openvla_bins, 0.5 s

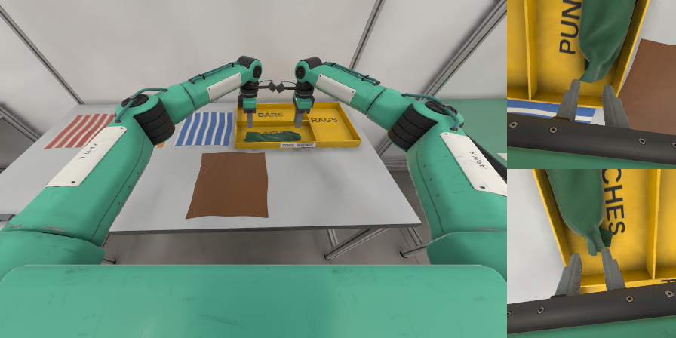R 191 -203 740, 0 67 74, -2 -74 67, 27. L -15 -202 734, 1 67 74, 3 74 -67, 29. Base. Head 0 52. Camera 1357, 0 -61 -79

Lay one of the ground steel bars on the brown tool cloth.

137 167 87 134 127 129 61 73 136 111 131 124 122 75 128 128 128 128 128
